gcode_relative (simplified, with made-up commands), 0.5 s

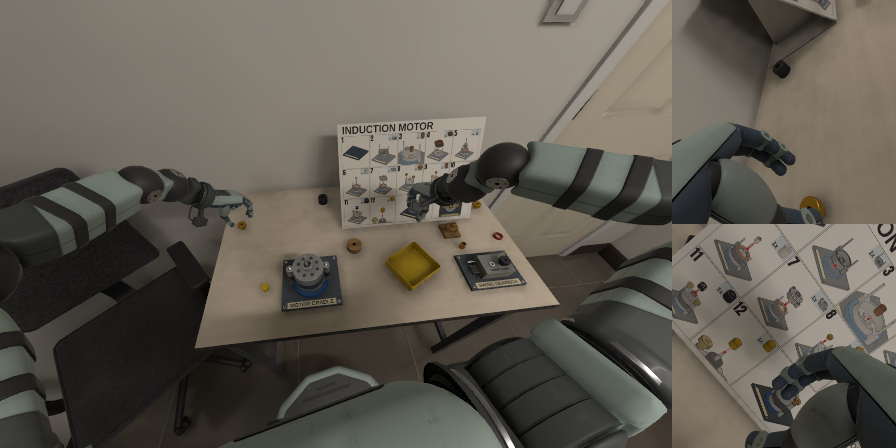R 463 -344 113, 0 0 -100, 99 -14 0, 40, tips 13 13 105, 20 66 106, 6 66 105, -8 34 55. L 612 127 66, -1 1 -100, -50 87 1, 42, tips 12 -12 105, 20 -66 105, 5 -67 106, -8 -34 56. Base. Head -16 51. Camera 128 -22 561, 61 -18 -78, -28 -96 0

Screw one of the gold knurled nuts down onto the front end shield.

T1 G91 G1 X0.0 Y0.0 Z0.0 A0.0 B0.0 C0.0 S39.8
T2 G91 G1 X11.5 Y8.6 Z-12.7 A0.0 B0.0 C0.1 S41.9
